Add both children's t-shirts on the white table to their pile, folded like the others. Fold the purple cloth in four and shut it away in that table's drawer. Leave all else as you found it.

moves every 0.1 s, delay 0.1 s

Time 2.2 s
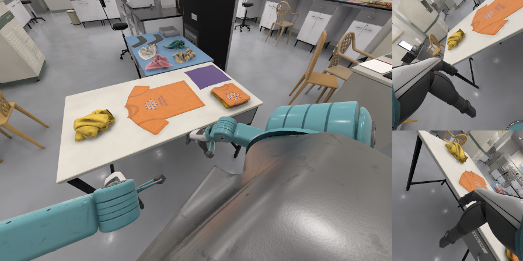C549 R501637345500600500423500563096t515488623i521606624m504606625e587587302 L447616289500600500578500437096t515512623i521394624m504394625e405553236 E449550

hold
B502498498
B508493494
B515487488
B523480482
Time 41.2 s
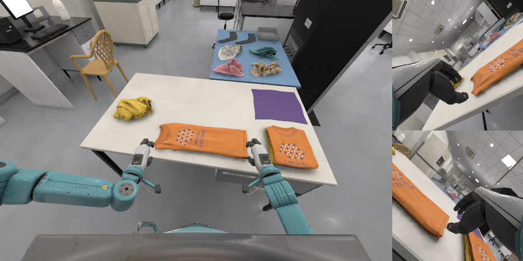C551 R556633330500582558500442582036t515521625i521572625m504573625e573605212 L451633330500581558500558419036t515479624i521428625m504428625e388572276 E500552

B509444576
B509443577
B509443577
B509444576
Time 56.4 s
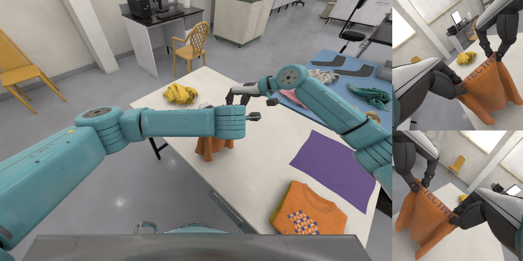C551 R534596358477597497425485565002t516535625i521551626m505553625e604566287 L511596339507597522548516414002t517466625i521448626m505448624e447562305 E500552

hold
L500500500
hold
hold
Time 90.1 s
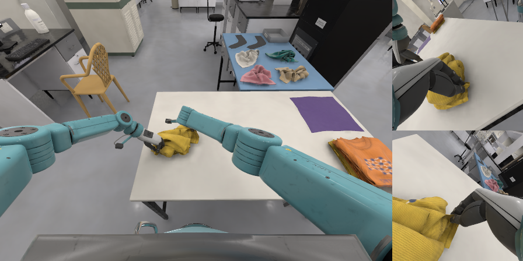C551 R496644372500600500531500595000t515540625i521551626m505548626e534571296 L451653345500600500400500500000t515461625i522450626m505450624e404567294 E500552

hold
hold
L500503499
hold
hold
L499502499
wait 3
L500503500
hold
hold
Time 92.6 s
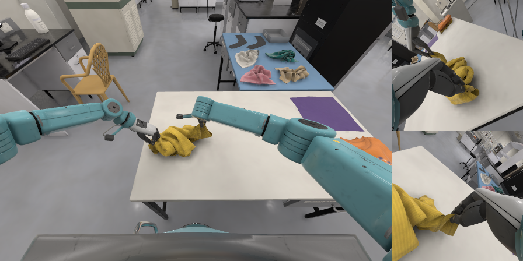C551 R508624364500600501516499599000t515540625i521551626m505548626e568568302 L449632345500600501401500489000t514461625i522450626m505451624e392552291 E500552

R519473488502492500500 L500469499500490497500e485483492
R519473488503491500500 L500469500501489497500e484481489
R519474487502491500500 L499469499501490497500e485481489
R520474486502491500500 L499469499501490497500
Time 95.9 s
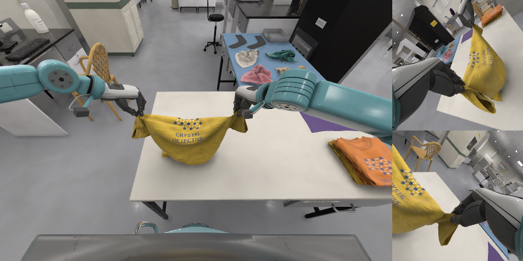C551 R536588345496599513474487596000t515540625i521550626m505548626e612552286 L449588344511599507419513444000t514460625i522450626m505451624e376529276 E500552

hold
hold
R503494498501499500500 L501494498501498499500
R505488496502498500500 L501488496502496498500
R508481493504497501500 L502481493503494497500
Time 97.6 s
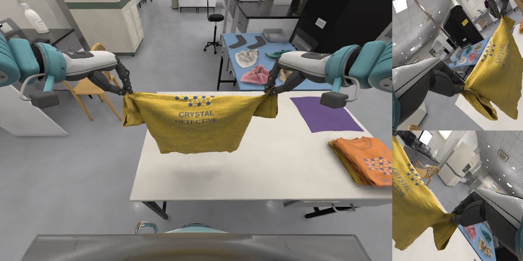C551 R549555334487594531461467586000t515540625i521550626m505548625e628538266 L453555333519594528445534423000t514460625i522450626m505451624e369523261 E500552

hold
hold
L500500500
hold
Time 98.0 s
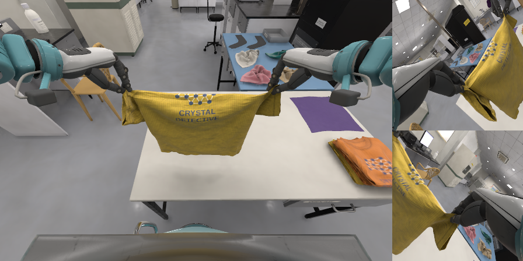C551 R550554333486594531460466585000t515540625i521550626m505548625e629537264 L453554333520594528447534423000t514460625i522450626m505451624e369522261 E500552

hold
hold
hold
hold
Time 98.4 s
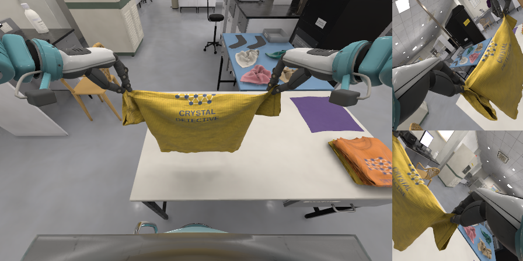C551 R550554333486594531460466585000t515540625i521550626m505548625e629537265 L453554333520594528446534423000t514460625i522450626m505451624e369522261 E500552

hold
hold
hold
hold
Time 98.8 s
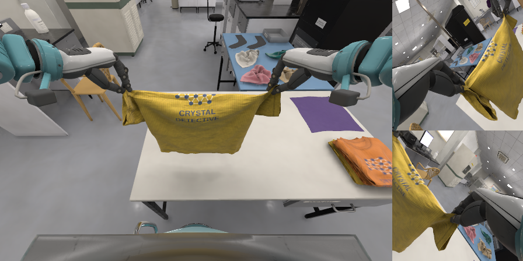C551 R550554333486594531460466585000t515540625i521550626m505548625e629537265 L453554333520594528446534423000t514460625i522450626m505451624e369522261 E500552

hold
hold
hold
hold
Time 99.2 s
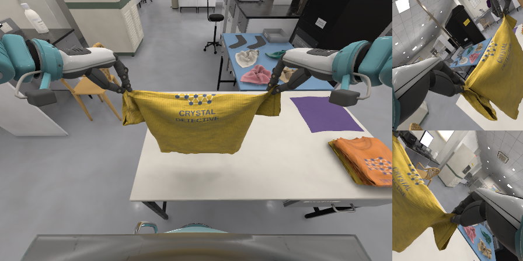C551 R550554333486594531460466585000t515540625i521550626m505548625e629538265 L453554333520594528446534423000t514460625i522450626m505451624e369522261 E500552

hold
hold
R501505499 L501506499
R502512499501499501500 L503513499500501500500
R505521499501497501500 L504520498500502500500
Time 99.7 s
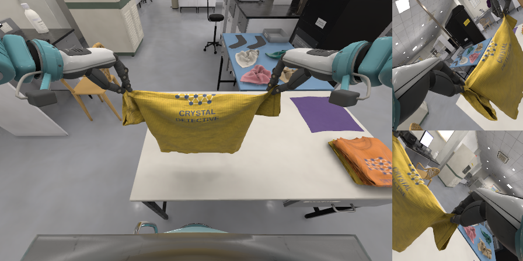C551 R550555333486594531460466585000t515540625i521550626m505548625e629538264 L453555333520594528446534423000t514460625i522450626m505451624e369523261 E500552

R506526499500496500500 L505526498500502500500e501503503
R506529499500496500500 L505529499500502500500e500506504
R504529500500496500500 L505529500500503500500e501508506
R502529503 L503528504501501500500
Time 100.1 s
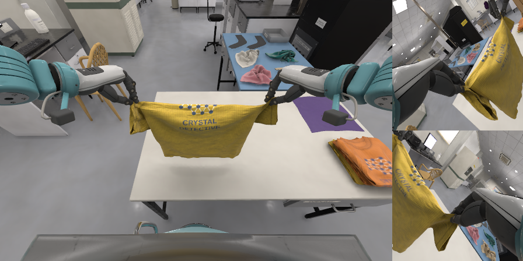C551 R552565333484594531456465583000t515540625i521550626m505548625e631540258 L455565332520594528444534424000t514460625i522450626m505451624e369525262 E500552

R501527508501501501500 L501526509501498500500
R500524515501503501500 L500523515501497499500
R500519521501503501500 L500520521501496499500
R500516524501503500500 L500517524501496499500
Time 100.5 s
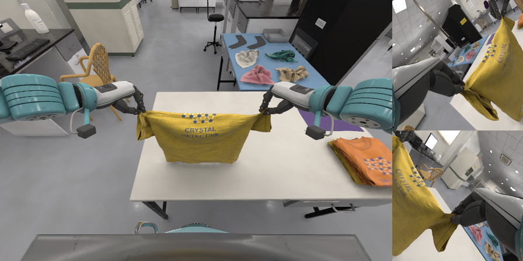C551 R553577337483593532457464583000t515540625i521550626m505548625e630545260 L456577337521593529446536424000t514460625i522450626m505451624e371530268 E500552

R500515525501504500500e493509516 L499515525501497499500
R500515525501504500500 L499515525501497499500
R500516525501503501500 L500516525501497500500
R500518524502503501500 L500517524502497500500e509508515
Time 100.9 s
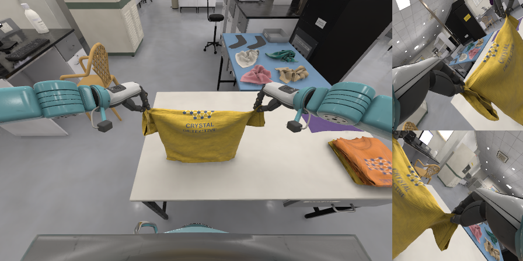C551 R553583346484593533461463584000t515540625i521550626m505548625e628548265 L456583346521593531449537422000t514460625i522450626m505451624e374532273 E500552

R500519522502503501500 L500518522502497499500e510511514
R500519521502503500500 L500519521502497499500e510514513
R500519521502503500500 L500520521502497499500e509513512
R500520522502503501500 L500520522502497499500e510515512
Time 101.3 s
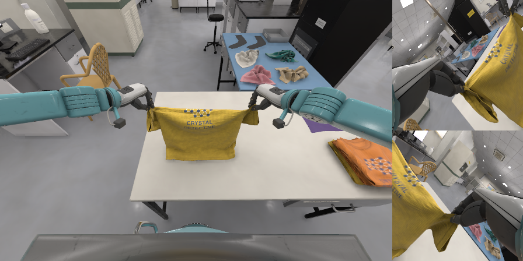C551 R552591356485592536464461585000t515540625i521550626m505548625e624553270 L456591356520592533453539421000t514460625i522450626m505451624e378537279 E500552

R500520522502502501500 L499520522501497499500
R500520521502502500500 L499520521502497499500
R500520521502503500500 L500520521
R500520521502503501500 L500520521502498500500
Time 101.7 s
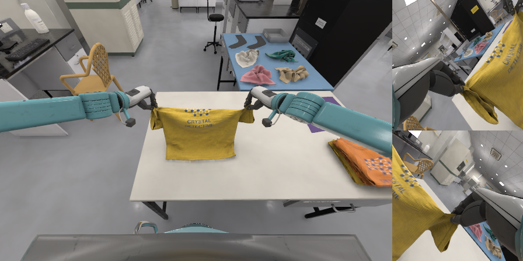C551 R552599365485591538468459585000t515540625i521550626m505548625e619559274 L456599365520591536457541420000t514460625i522450626m505451624e382543284 E500552

R500520521502503501500 L500520522502497499500
R500520521 L500521521502497499500
R500520521502502501500 L500520520502497499500
R500520521502503501500 L500519521502497499500
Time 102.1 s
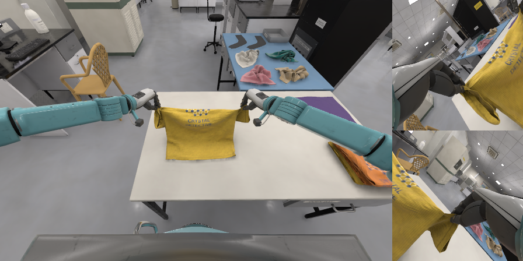C551 R552608374486590541471457585000t515540625i521550626m505548625e613565279 L456608374519590539460543419000t514460625i522450626m505451624e388551288 E500552

R500520521502503500500 L500520522502498499500
R500519523502502500500 L500520522502498499500
R500520522502502501500 L499519522502498499500
R500520521503502501500 L500519522502498500500
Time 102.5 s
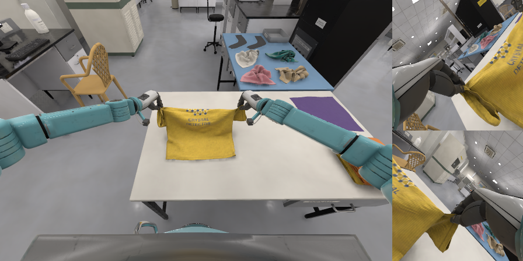C551 R553616384487589543474455585000t515540625i521550626m505548625e605571283 L456616383519589542463546419000t514460625i522450626m505451624e395559291 E500552

R500520521503502500500 L500519522503497500500
R500520521502502500500 L500520521503497499500
R500521520502503500500 L499522519502498499500
R500523517502502501500 L500524517502498499500
